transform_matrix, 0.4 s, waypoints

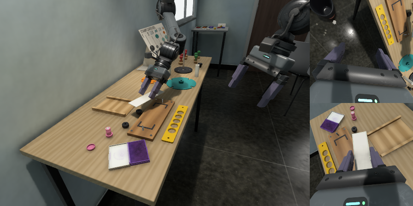R 379 -270 78, 67 -26 -69, -36 -93 1, 49. L 446 88 171, 13 -33 -94, -65 -74 17, 94. Base. Camera 955 10 408, -79 -34 -51, -37 93 -4
right matrix: 0.649 -0.355 0.673 0.379 -0.242 -0.935 -0.261 -0.270 0.722 0.006 -0.692 0.078; gripper: 0.049
left matrix: 0.752 -0.646 0.133 0.446 -0.582 -0.745 -0.328 0.088 0.311 0.169 -0.935 0.171; gripper: 0.094
base: 0.000 0.000 0.000

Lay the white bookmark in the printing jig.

right matrix: 0.693 -0.037 0.720 0.406 -0.023 -0.999 -0.030 -0.226 0.720 0.004 -0.694 0.071; gripper: 0.046
